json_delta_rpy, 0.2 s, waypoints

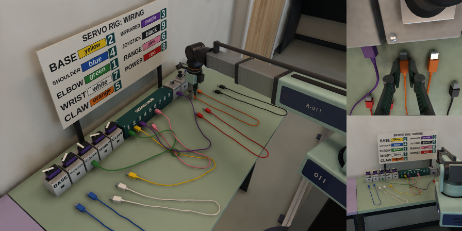R 49 -745 818, 0 0 -100, -97 -26 0, 15. Base. Camera 752 72 1608, -44 -62 -65, -82 58 1

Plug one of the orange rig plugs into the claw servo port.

{"arm": {"position": {"x": 2.0, "y": 1.1, "z": 29.0}, "grip": 0.00}, "base": {"forward": -0.2, "left": -0.1, "turn_left": 0.0}}
